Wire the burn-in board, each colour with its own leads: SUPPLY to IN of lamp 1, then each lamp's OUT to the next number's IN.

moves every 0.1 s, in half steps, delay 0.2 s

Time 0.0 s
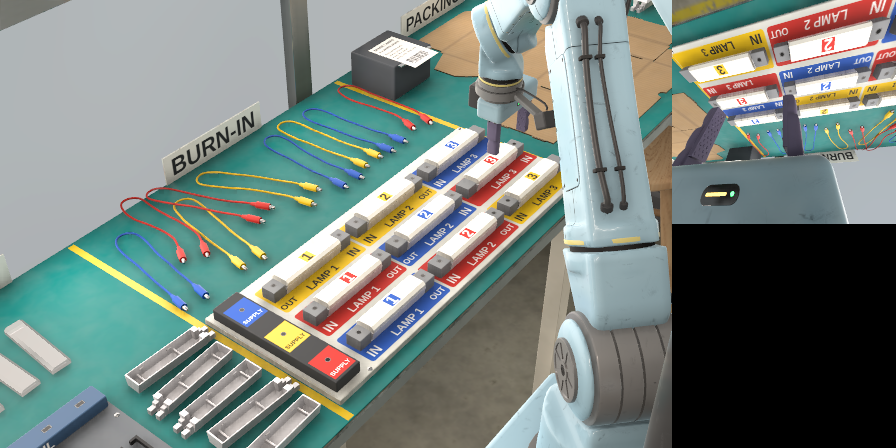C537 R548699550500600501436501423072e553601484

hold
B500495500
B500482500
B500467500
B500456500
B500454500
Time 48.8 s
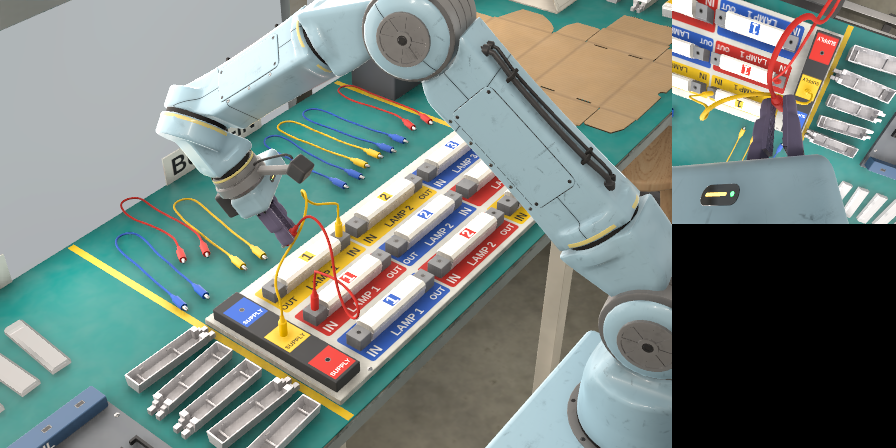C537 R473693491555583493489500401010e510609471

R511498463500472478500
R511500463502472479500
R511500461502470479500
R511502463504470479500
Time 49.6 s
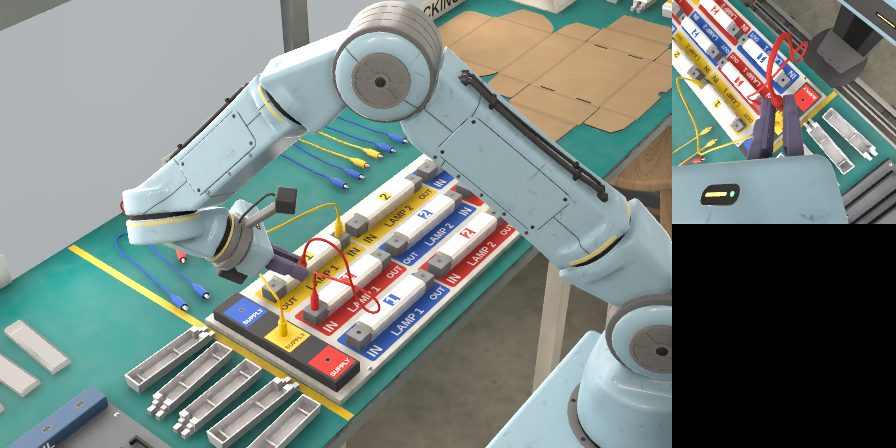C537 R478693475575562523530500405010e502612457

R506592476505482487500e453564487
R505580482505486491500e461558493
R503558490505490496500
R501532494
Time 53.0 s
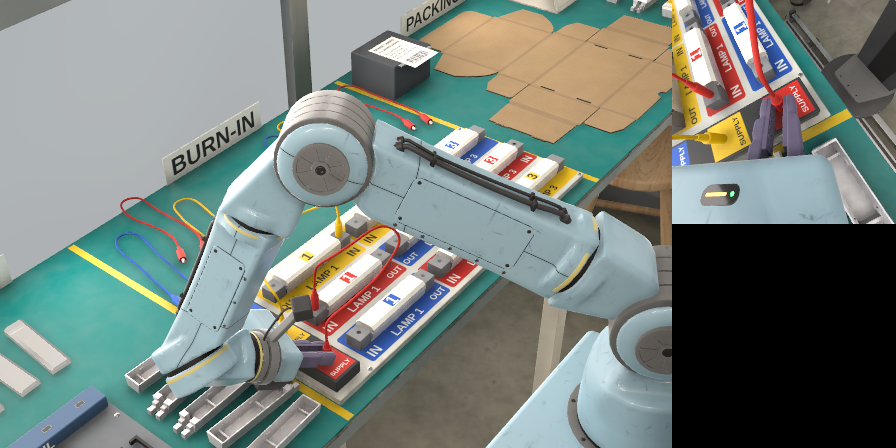C537 R484725471577546545550501414012e487633453

hold
hold
hold
R480478492499498502500
R461454484496494503500
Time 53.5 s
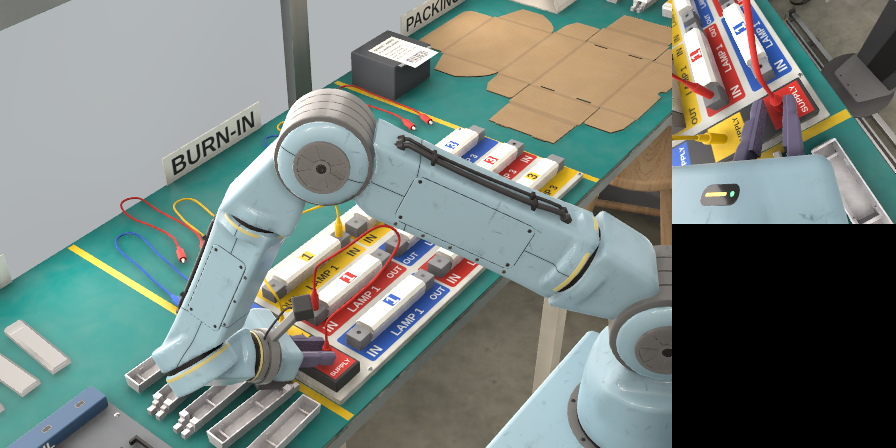C537 R485725471577546545550501413020e487632453

R459428492494486508500
R468414510492480511500
R474404520491478513500
R476404524491478513500
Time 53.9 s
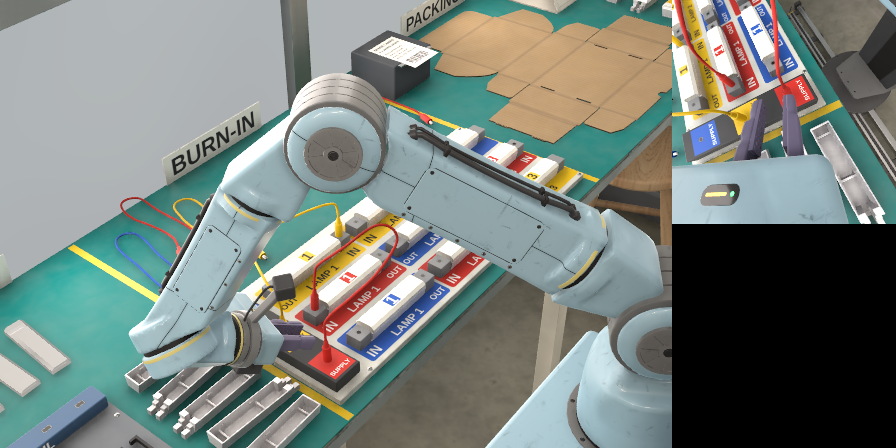C537 R477713470571551548556500417020e490626450

R476408528488474514500
R478420529486472513500e559440513
R475448530486472513500
R473476533484472514500
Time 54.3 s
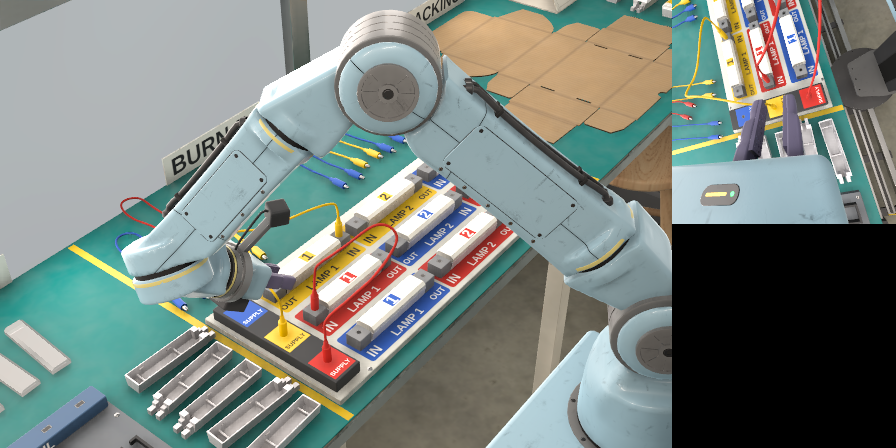C537 R472692475555562555571500429020e503609449

R472494533482470513500
R473500531482470513500
R474502529482470513500
R474502529481470510500
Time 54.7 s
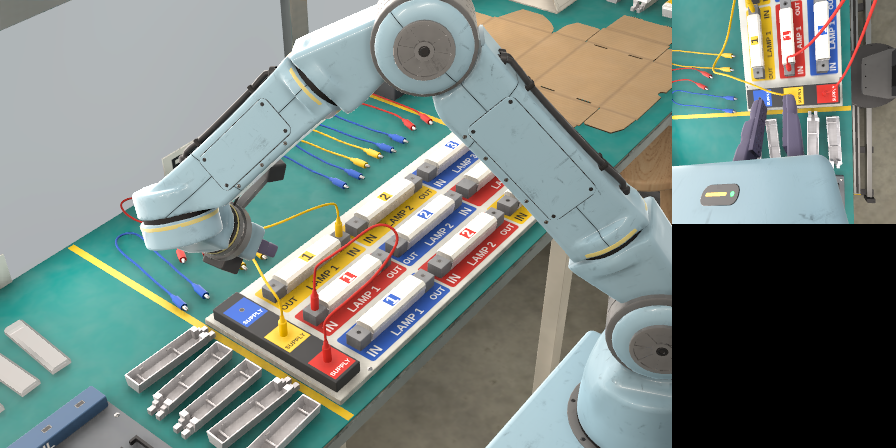C537 R466687482536574557585499447020e512602454

R474502527482472509500
R474500529479472509500
R476500528478470507500
R475502530478470507500
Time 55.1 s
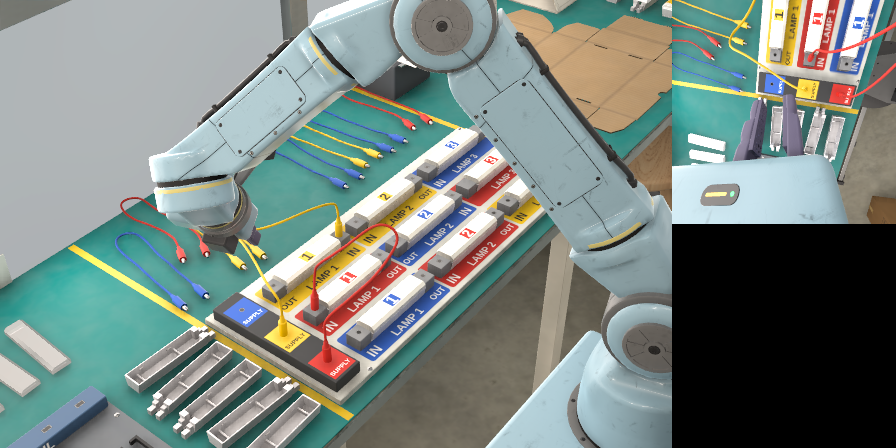C537 R460688488518584552595500467020e517599460

R474502527479470505500
R477502526479470505500
R476502528478470502500
R476502528477472501500
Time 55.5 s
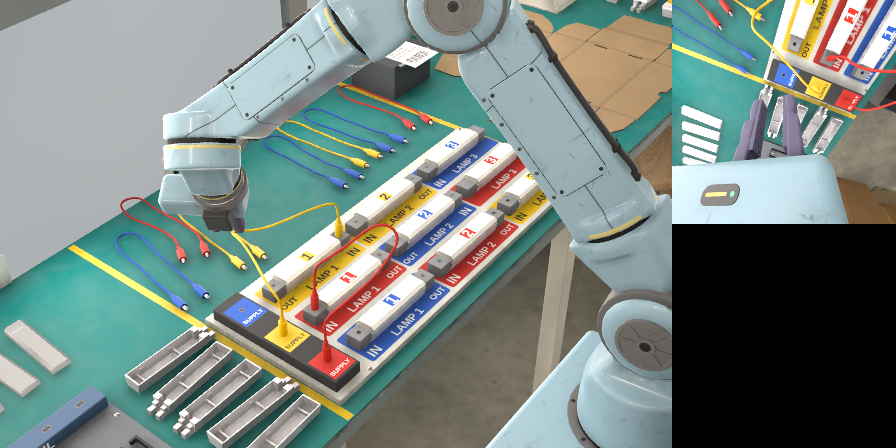C537 R454688494504592540600500490020e521599468

R476502524478472500500
R479500523480472499500
R481500524480474499500
R483504525481474497500
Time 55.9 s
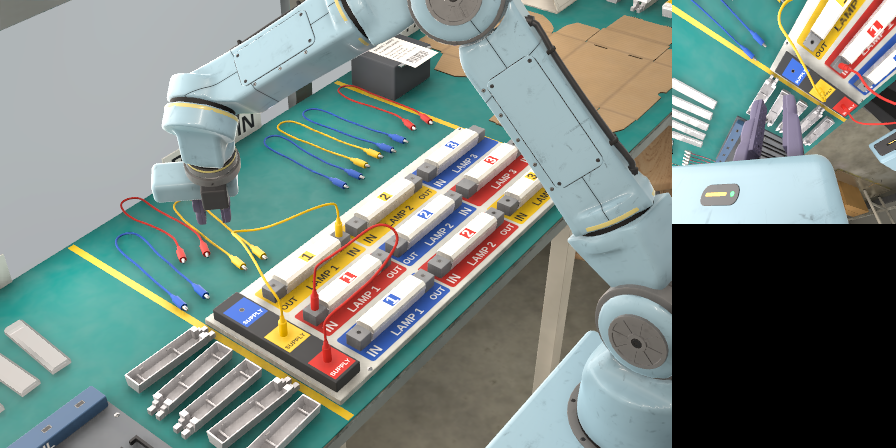C537 R449688500497597525599500512020e523602478

R481510524481474497500
R480520521480474494500
R483548525481474492500
R482576522483474493500
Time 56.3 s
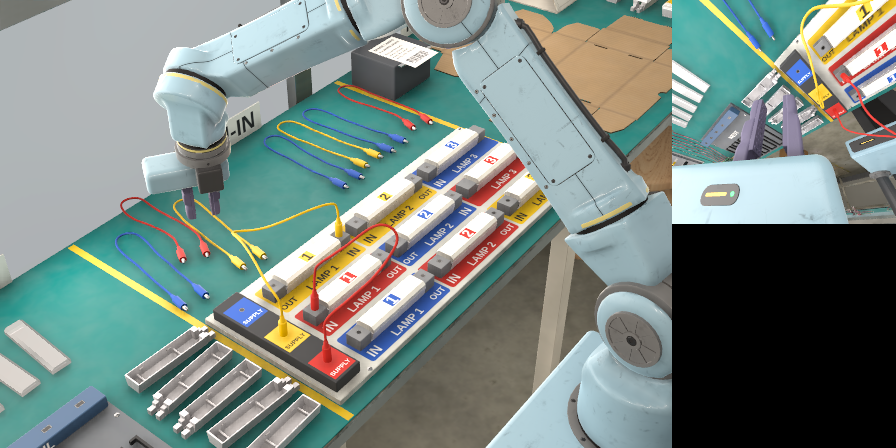C537 R445690506497600508594500534020e521611490

R484594521485476494500
R488600519488478494500
R489604517488480494500
R487598516488482494500
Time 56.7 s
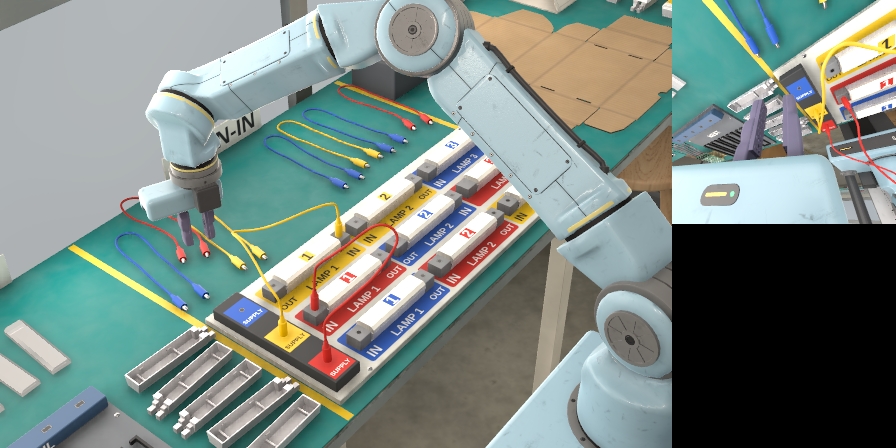C537 R441707510502600497587500550020e516623497

R490582515492484494500
R493560510496488495500
R495530504496494498500
R498510504
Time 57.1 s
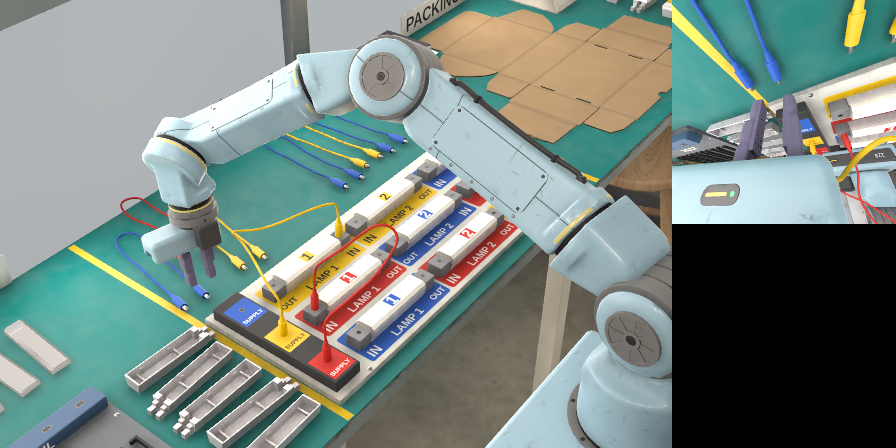C537 R439728513508599490579500561020e507644503

hold
hold
hold
R494508511500498500500
R488518519500496500500
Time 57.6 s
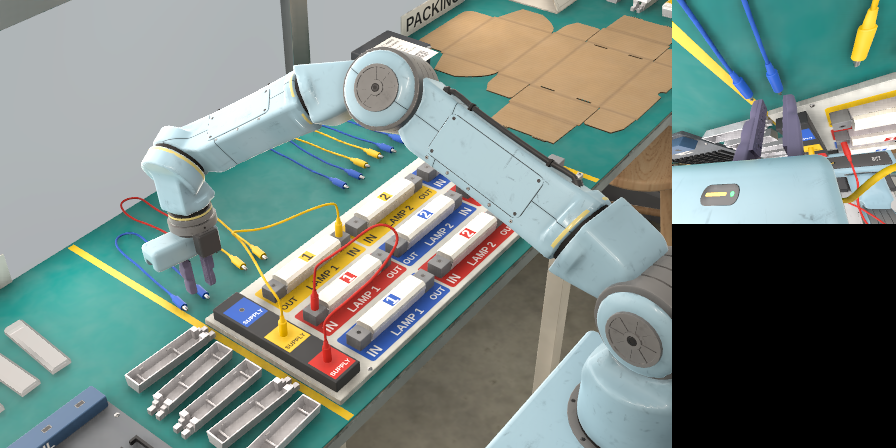C537 R438729513509599489579500562020e506645503

R488524519500496500500
R491522513502496501500
R494516508
R496512503
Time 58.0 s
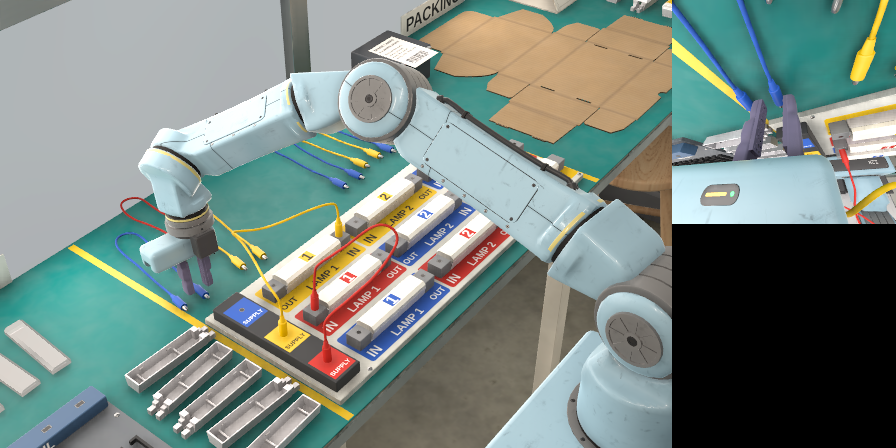C537 R437732516509599489577500564020e504650503

hold
R500502500
R500502500500500500480
hold
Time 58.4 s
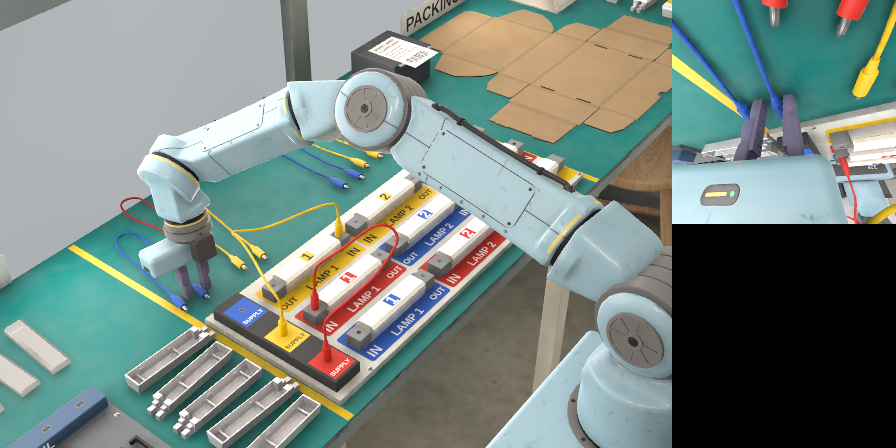C537 R436735517509599490577500564020e503652503

hold
hold
hold
hold
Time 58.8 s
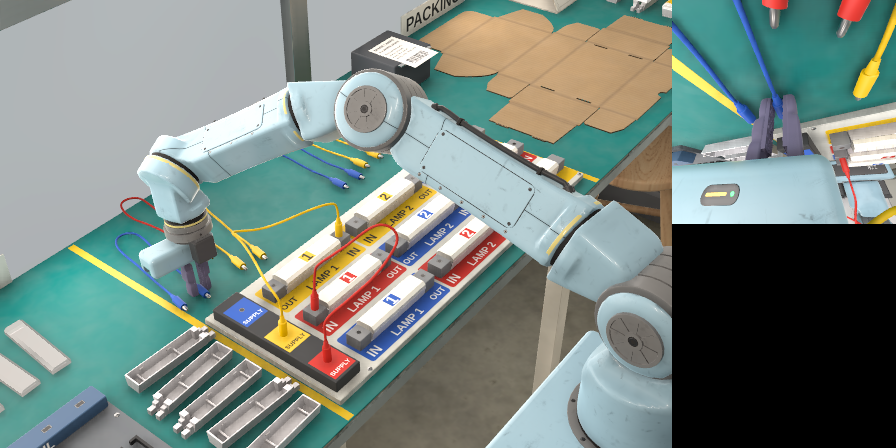C537 R436735517509599490577500564011e503652503

hold
hold
R503468499501500503500
R506436497504502505500e523448503
R513412493508504506500
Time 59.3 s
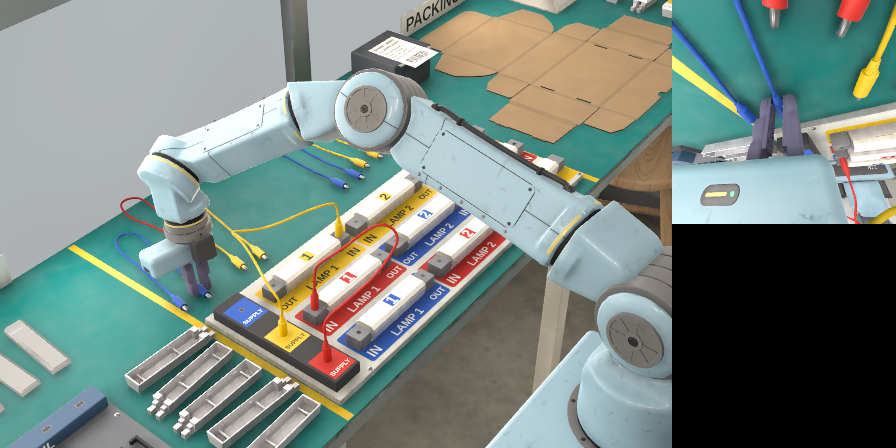C537 R436735517509599490577500564010e503652503

R515406490510504507500
R517398489511506508500
R518400487513506509500
R520400488515506510500
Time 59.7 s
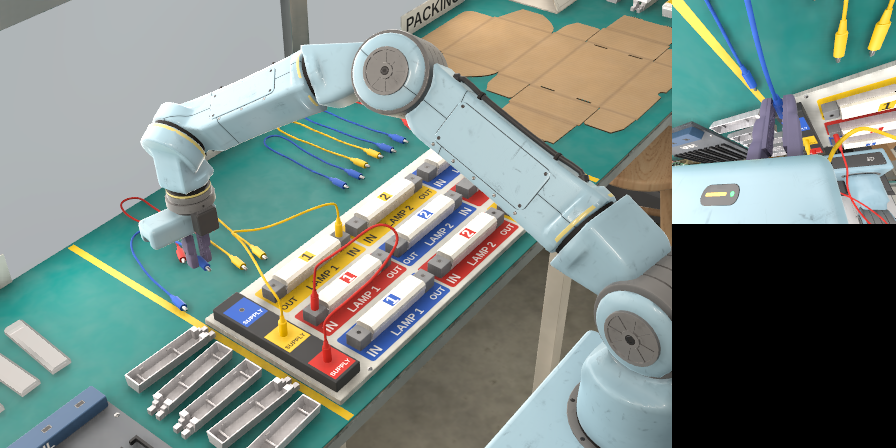C537 R439715516503600496578500562010e512632501

R521402486515506510500
R524418483519508512500
R530440482523510517500
R533462481524510515500
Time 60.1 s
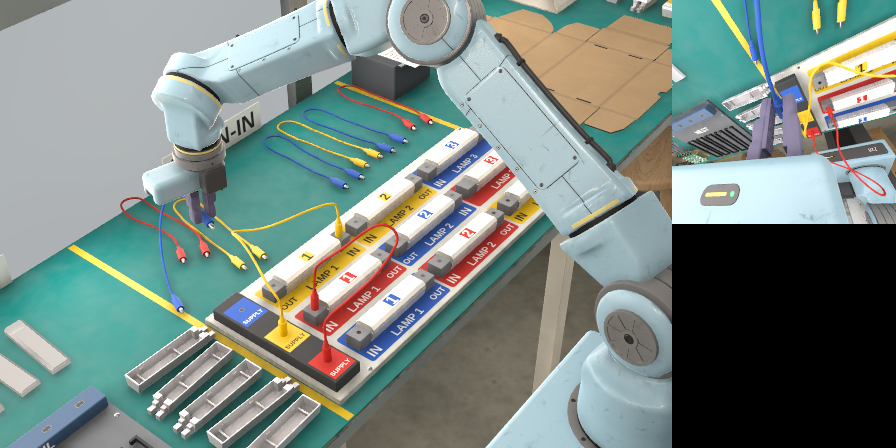C537 R442695513495600506581500559010e520617496

R531482480522508514500
R525494482520508513500
R526494484521508511500
R526494484521508511500e517468459
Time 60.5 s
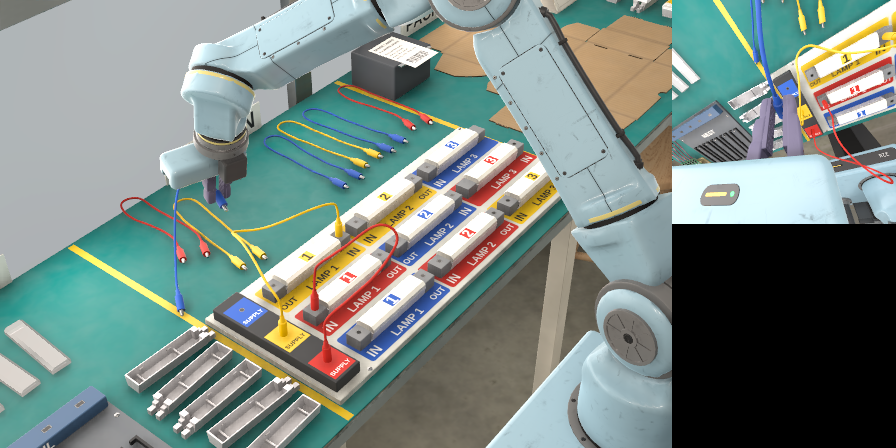C537 R449686509485596524585500553010e529603486

R524496485519508510500
R523496487518506509500
R522496484518506509500
R523496487519508508500
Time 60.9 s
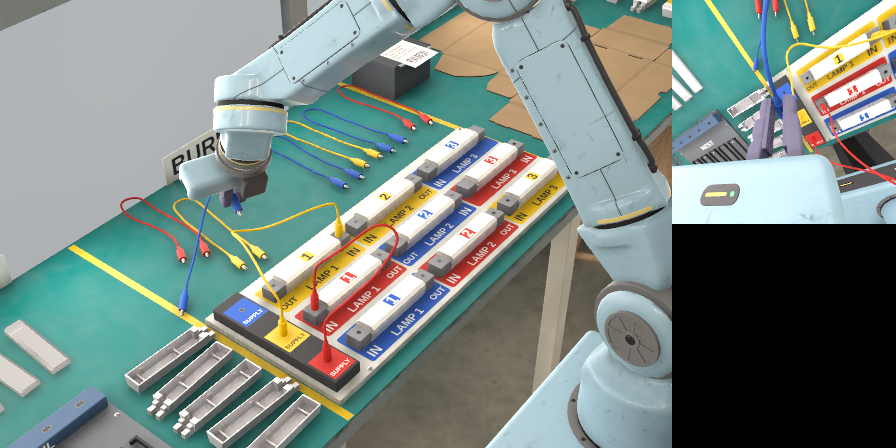C537 R455685506478590539588500548010e533595477

R523496487519508508500
R521496486519506508500
R524496485519506508500
R525496486519508508500
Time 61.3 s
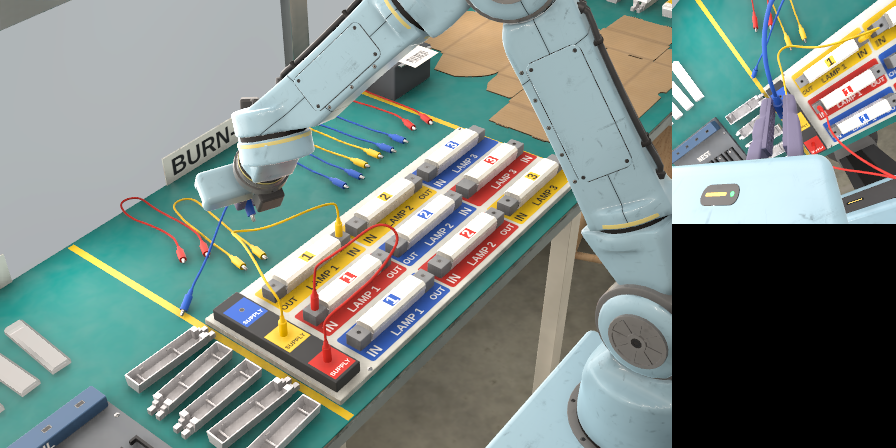C537 R460684502475582552590500544010e535591468

R529496484520508508500
R531496480524510510500
R536496478528510510500
R537496477531510510500
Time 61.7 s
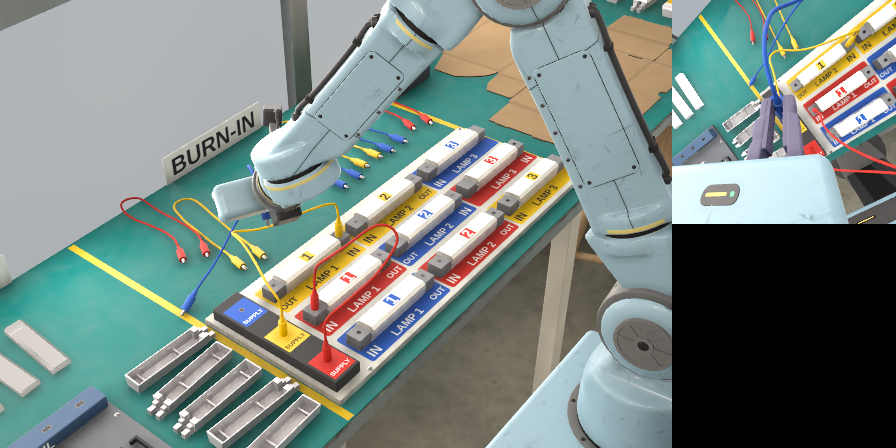C537 R466684499473572564592500539010e535588461

R540496476531512510500
R538502475529512509500
R535510476529510509500
R532532478528508508500
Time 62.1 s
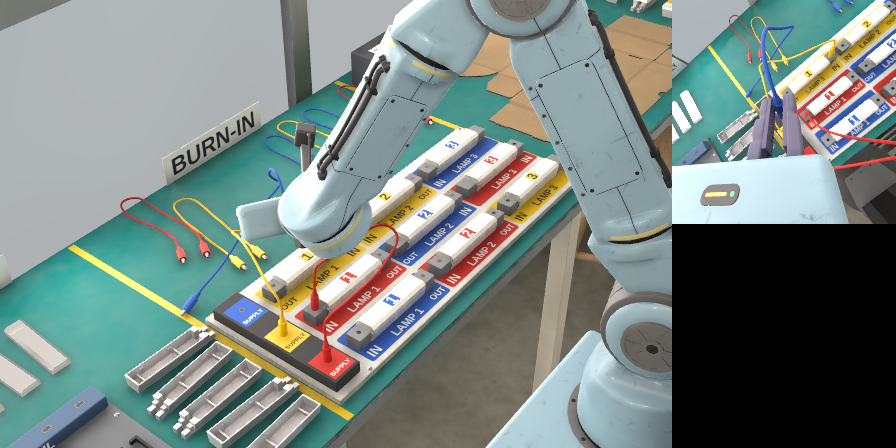C537 R474683494474554580595500531010e533588454

R530556482524508506500
R529576484522508505500e393576493
R530588482523508503500e381598490
R528594481521508502500
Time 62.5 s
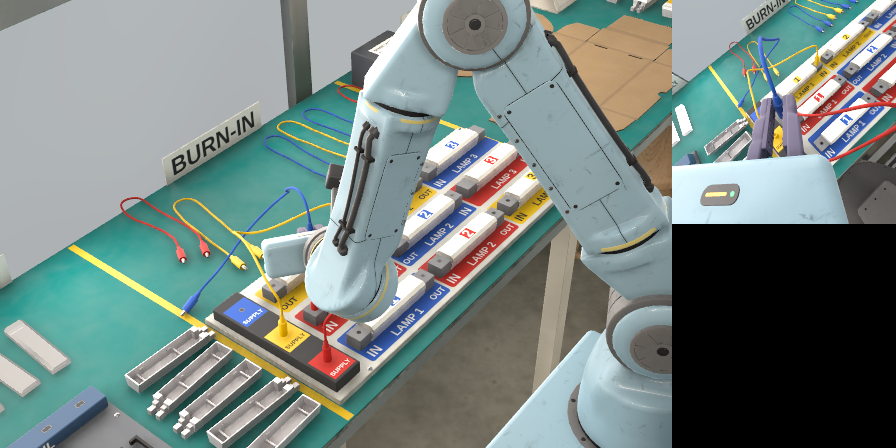C537 R481689489476535591597500525010e519595450

R527592483521508504500
R521578486516506504500
R514560491510504503500
R506534497504502500500
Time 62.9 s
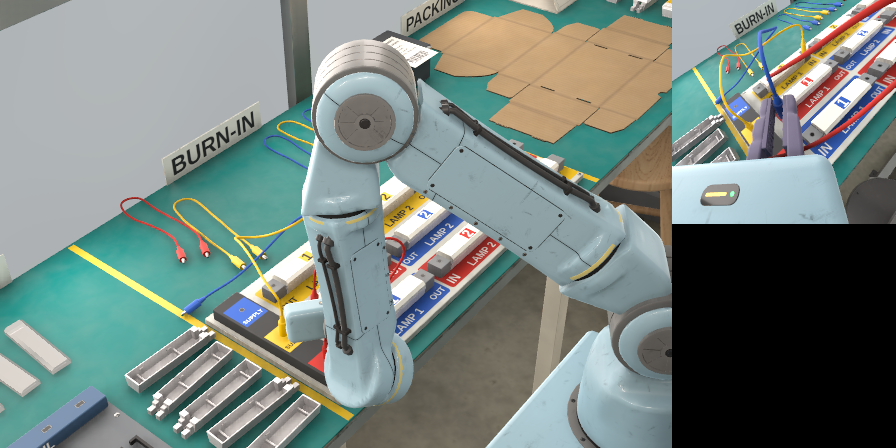C537 R488709486481519596598500519010e495619446

hold
hold
hold
hold
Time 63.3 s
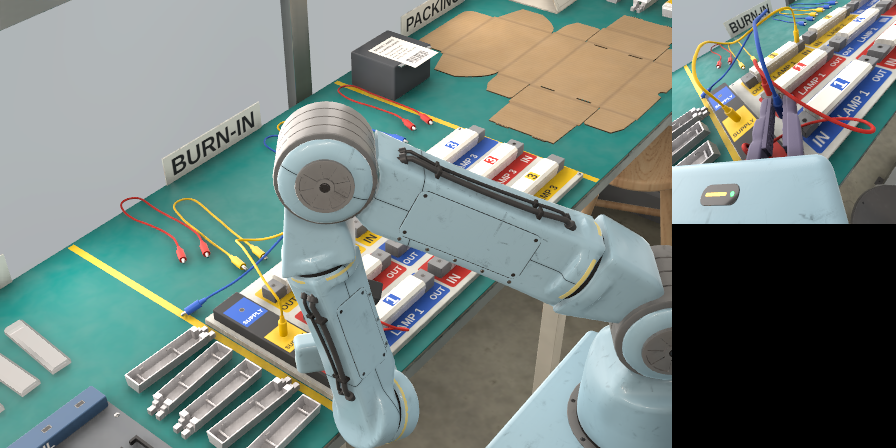C537 R489717484482514597598500518010e487630443

hold
R512504504
R524508506502500501500
R528508508
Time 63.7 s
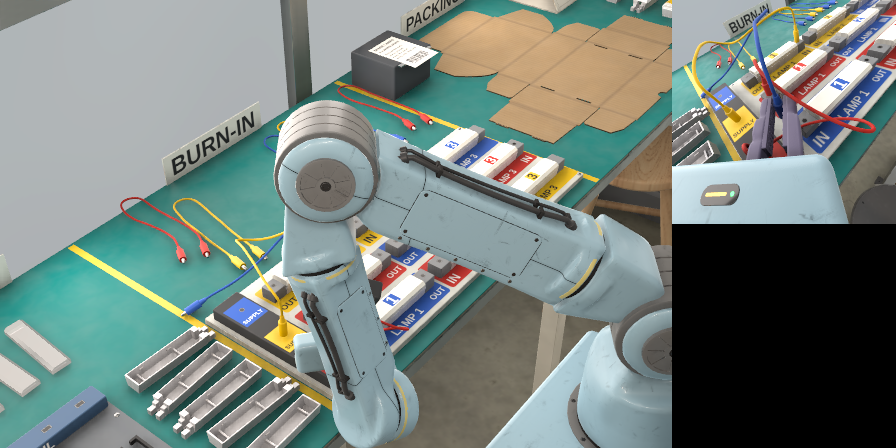C537 R489717484482514597598500518010e487630443

R521506504502500501500
R512506502
R506508501
R502508501
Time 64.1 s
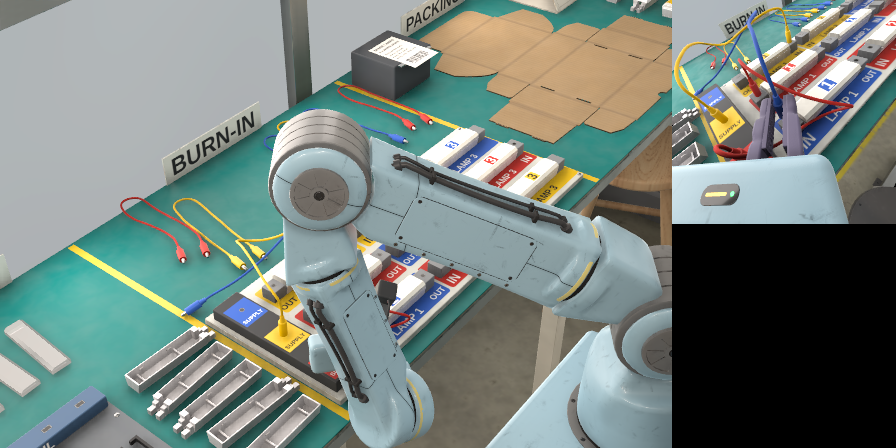C537 R494719486482513597598501518010e486633443

R500508500
R500512500
R500514500
R500518500e492520507
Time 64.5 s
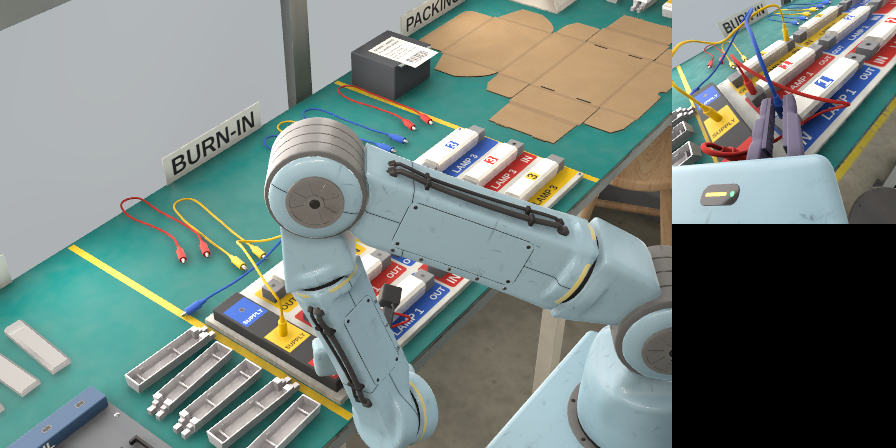C537 R495720486482513597598501518010e485636443

R500520500
R500520500
hold
hold
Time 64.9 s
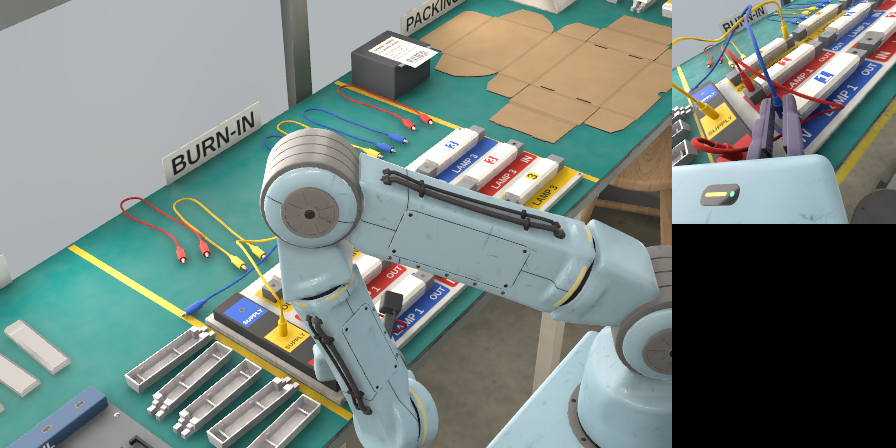C537 R495723486482512598598501518010e483640444

R500506500
R500502500496500498510
R500500500
hold
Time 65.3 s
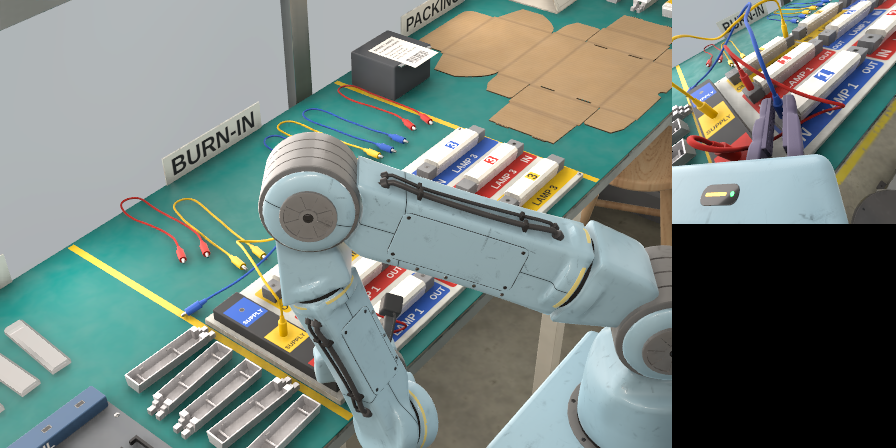C537 R495723486482512598598501518010e483639444

hold
hold
hold
R503484477496502498500
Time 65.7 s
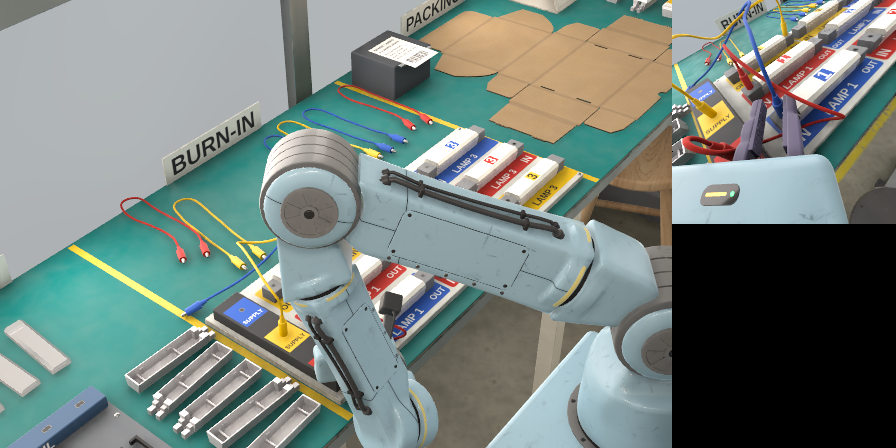C537 R495723486482513598598501518021e483639444

R504464457493506496500e523448494
R496438469486512497500e551408524
R486422497479516498500e581378547
R478410511474518498500e606368549
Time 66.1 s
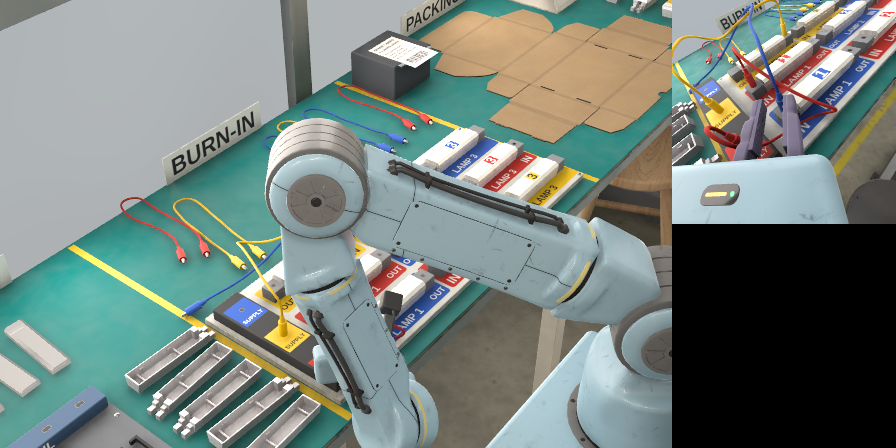C537 R496719481484516597599500516021e486633443

R474408516473520499500
R473410517470522500500
R475418518470522500500
R473440517471522503500
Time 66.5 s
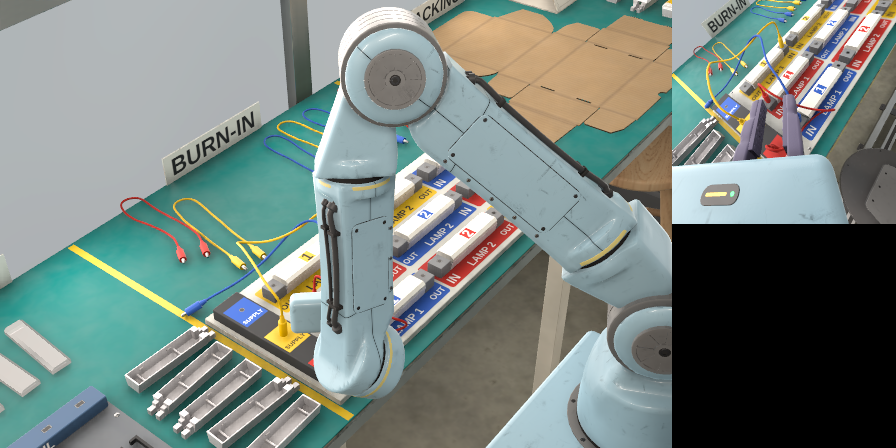C537 R491698482500536593600500500021e513601454

R471468516470522505500
R468488517470520505500
R471496516472520506500
R471500516471522508500
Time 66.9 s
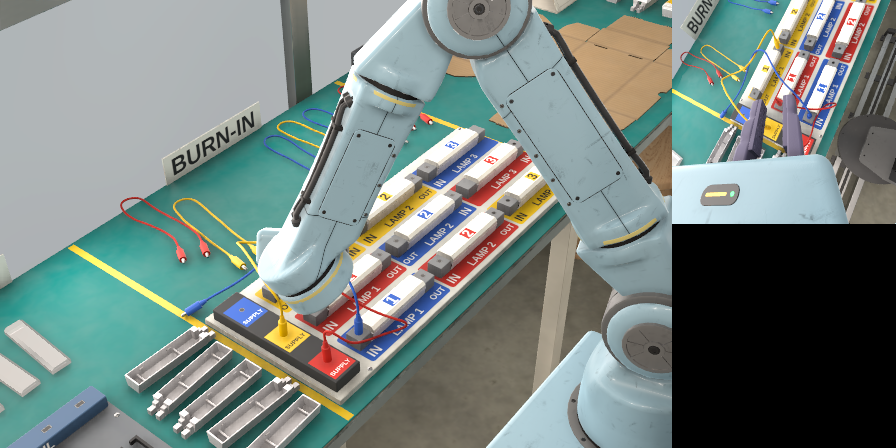C537 R485687486513556582599500484021e525594459

R470504514471522508500
R472504515472522510500
R469502516472522510500
R470500514474520511500
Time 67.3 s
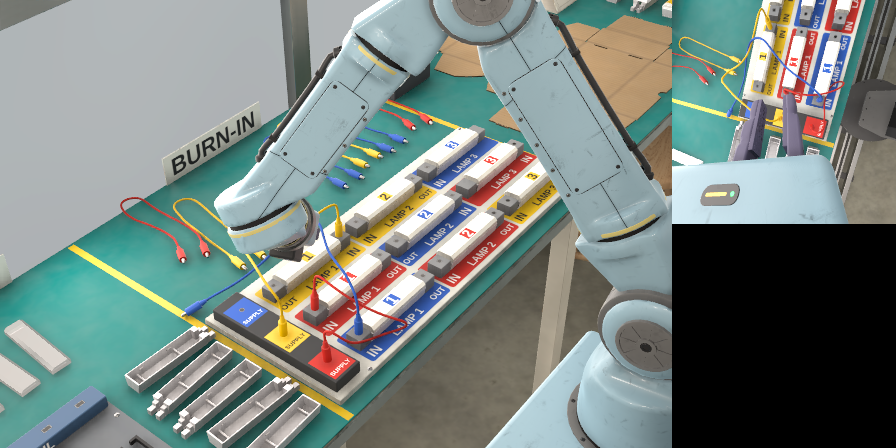C537 R479687489521571567595500470021e526595464

R468502513473520513500
R468502515472522515500
R469502516474522516500e504518545
R469502516476522517500
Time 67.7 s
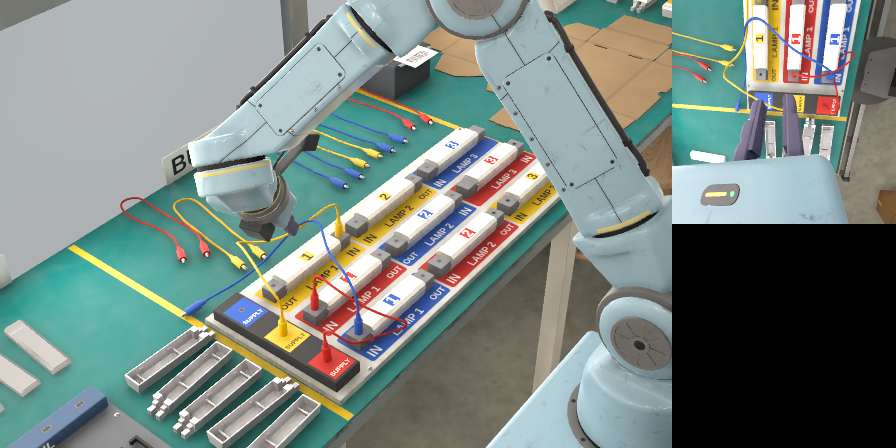C537 R472687492524585547589500455021e526597472

R468502515477522517500
R466504514477522517500
R466502514476522519500
R465502515478522520500
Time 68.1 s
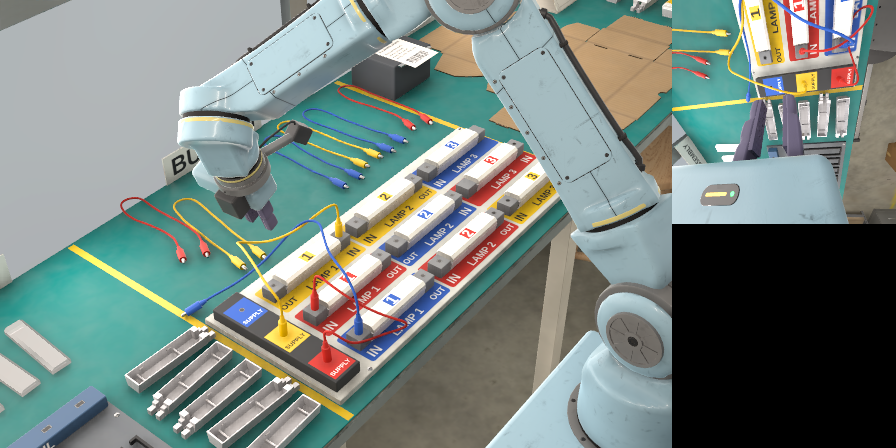C537 R465688495519595525580500440021e527601481

R467502516480522521500
R465506515479522523500
R464510517481522524500
R465536515483520523500
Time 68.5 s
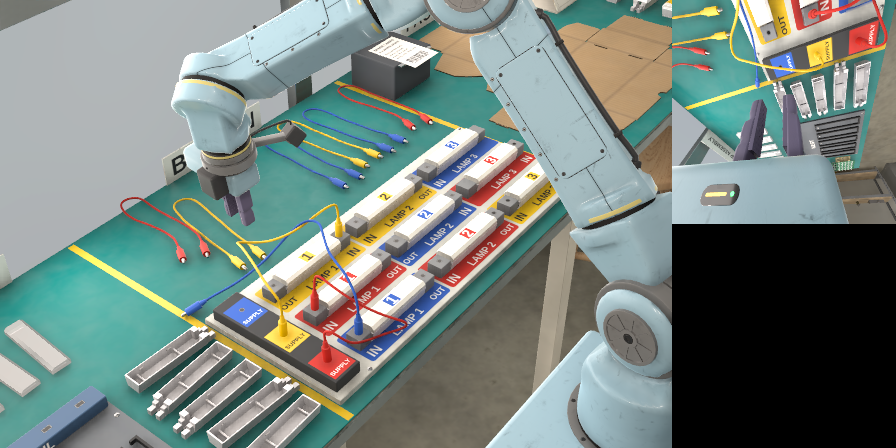C537 R457688498507600507569500427021e528605488

R465562515483520523500
R467586516483520523500
R470596514486520522500
R474600511490518519500e488564548
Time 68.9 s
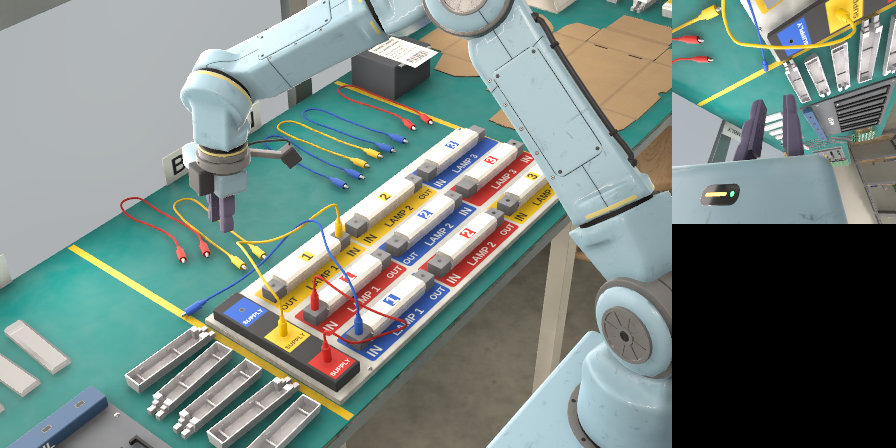C537 R449696501489599493556500417021e528612497

R476602512492516519500
R479586509494512515500
R486564506496508512500
R492536503496504507500
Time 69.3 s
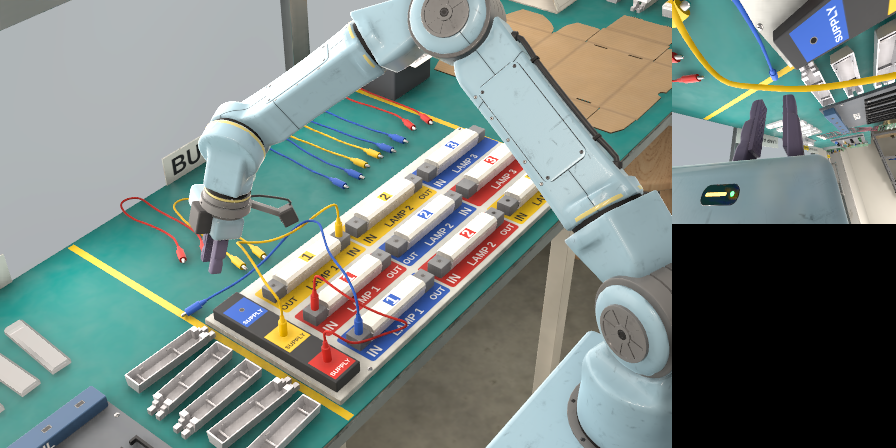C537 R443717504473595486545500410021e525626508

R499512502499502502500
R500502500
hold
hold
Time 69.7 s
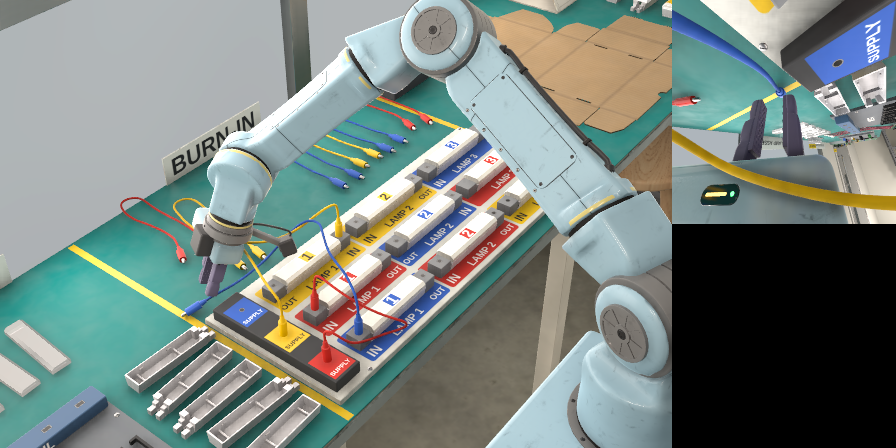C537 R441726505467593485541499409021e524632511

hold
R489504494503502495500
R478510491505506491500
R472516488504506488500
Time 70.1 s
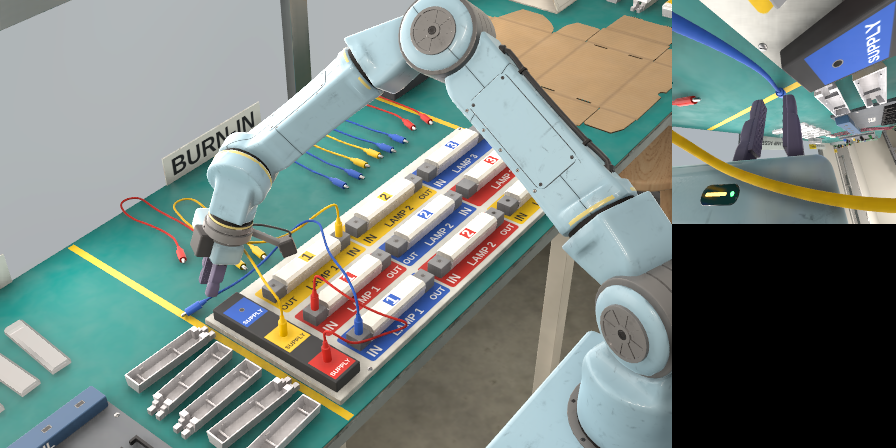C537 R440727505469594486540500408021e522632509

R476520490505506487500
R483524493505504491500
R491524495502504496500
R498520499
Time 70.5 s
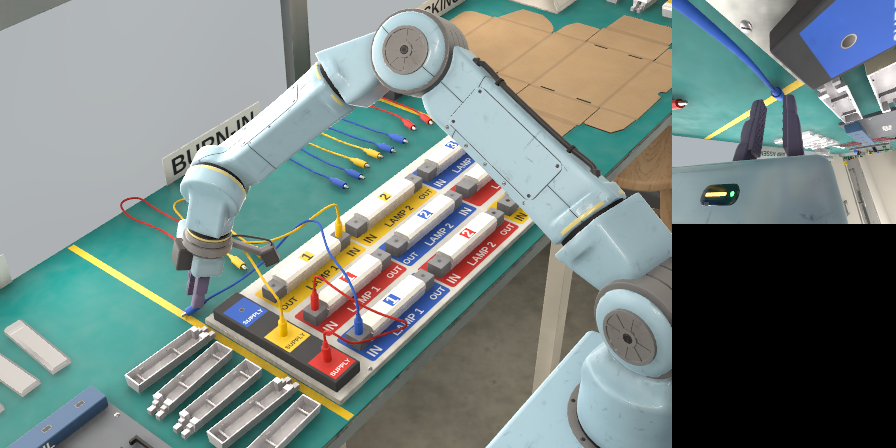C537 R435730503475596490537500407021e515634505

R499512497
R501506498
R500504500
hold
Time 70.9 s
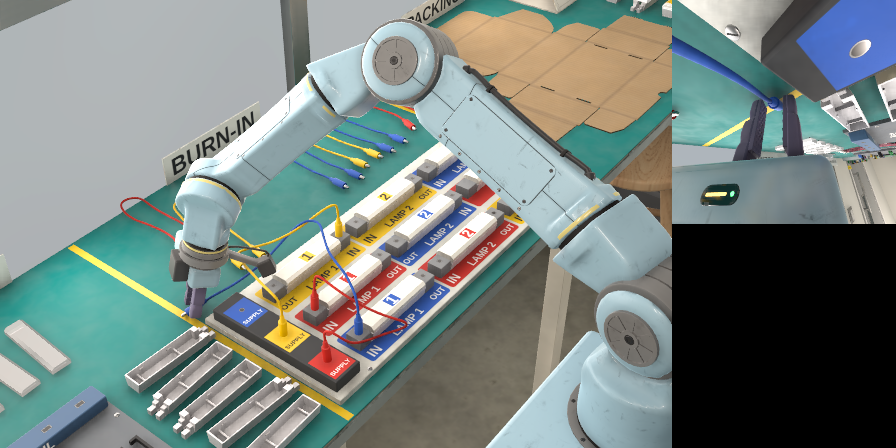C537 R434734502476597491535500406021e512637504

hold
R500500500500500500479
hold
hold
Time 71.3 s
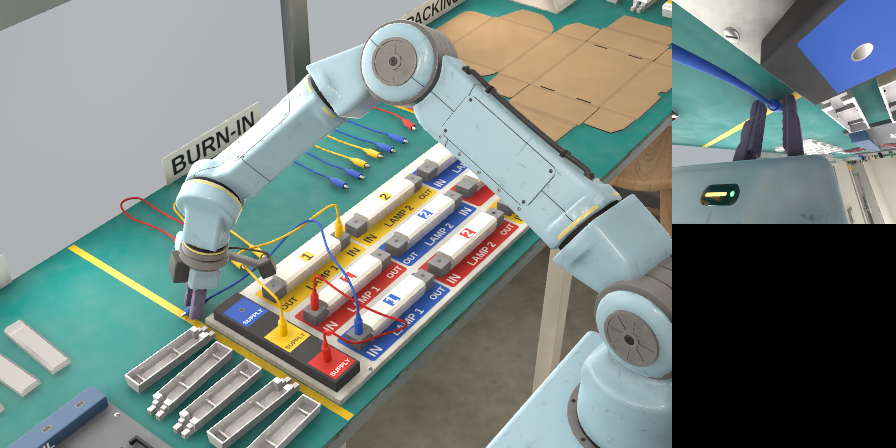C537 R434734502476597491535500406019e512637504

hold
hold
hold
hold
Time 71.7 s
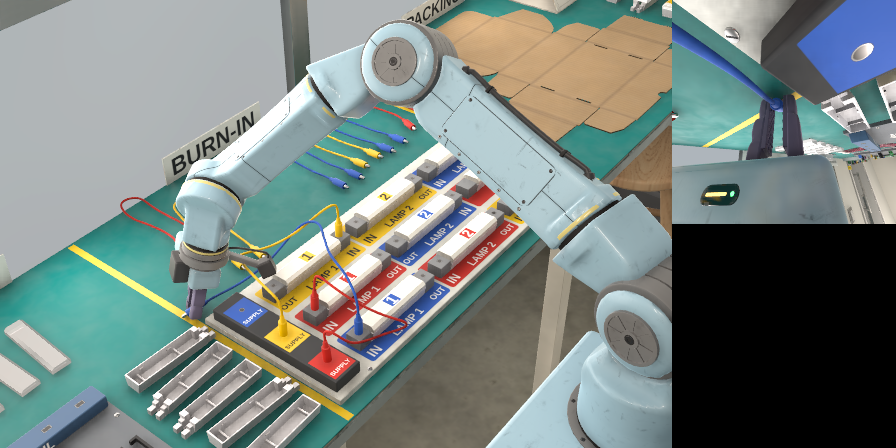C537 R434734502476597491535500406011e512637504

hold
R503470499503500495500
R505440498504500488500
R509424496506502480500
R511430497509504475500
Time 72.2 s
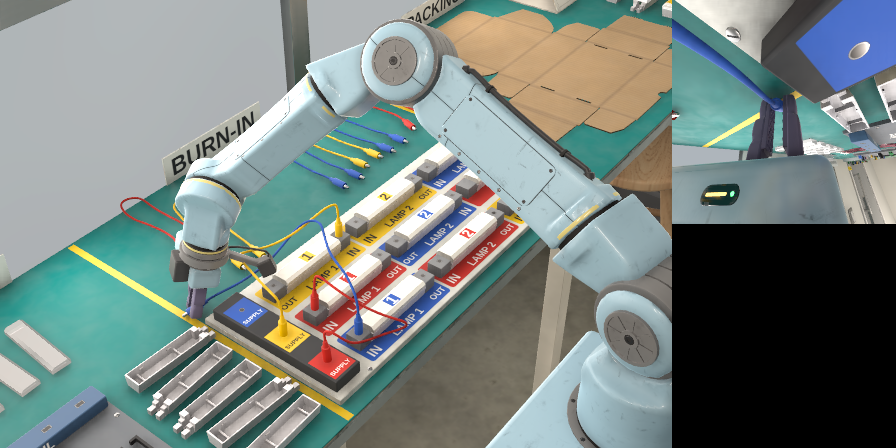C537 R434732502477597491535500406010e512635503

R512432495509504475500
R512432495509504475500
R512436495509504475500
R510440494507504474500
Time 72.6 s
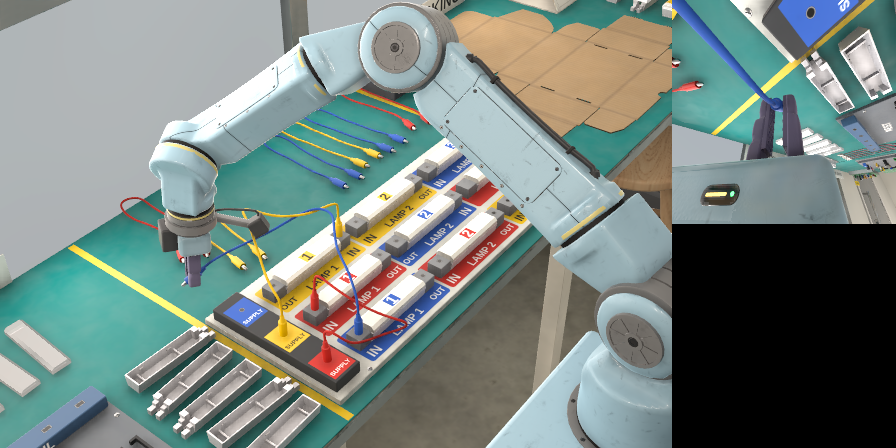C537 R437714501495600498532500405010e510624492

R510440494507504474500
R512444495507502474500
R512452495507502474500
R512468495508504472500
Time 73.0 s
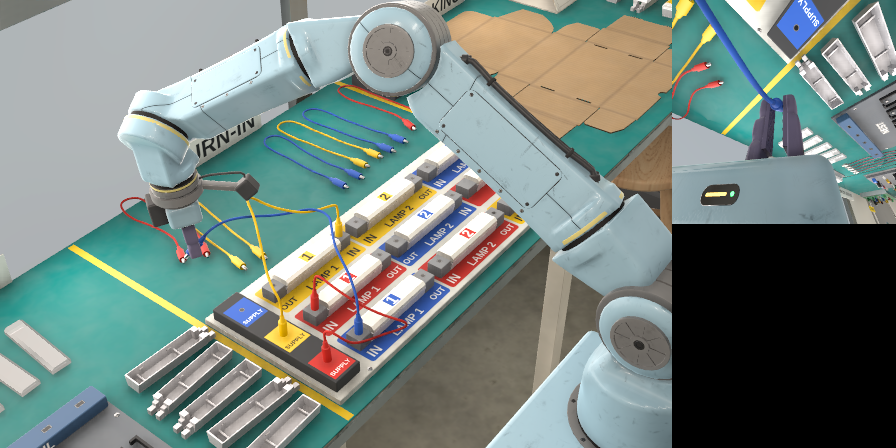C537 R439702500512599503529500404010e507622485

R513496493510504469500
R516524490509504466500
R516542490510506464500
R515548492509506466500
